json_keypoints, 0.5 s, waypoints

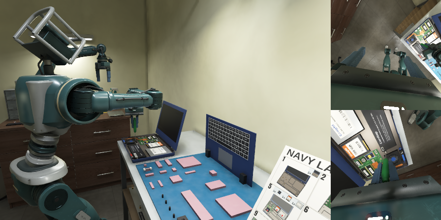R 472 -49 130, 0 1 -100, -74 68 0, 17. L 472 250 406, 0 0 -100, 0 -100 0, 110. Base. Camera -335 -930 490, 77 60 -21, 62 -79 -1
{"right": {"points": [471.3, -50.0, 249.9, 485.2, -61.3, 129.8, 458.3, -36.5, 130.0]}, "left": {"points": [471.7, 249.7, 526.2, 471.8, 184.7, 406.3, 471.6, 314.7, 406.2]}, "base": [0.0, 0.0, 0.000]}

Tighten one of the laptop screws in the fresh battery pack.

{"right": {"points": [469.0, -52.7, 236.0, 477.0, -58.6, 116.0, 461.9, -44.7, 116.1]}, "left": {"points": [471.7, 249.6, 526.2, 471.8, 184.6, 406.3, 471.6, 314.6, 406.2]}, "base": [-0.1, -0.1, 0.000]}
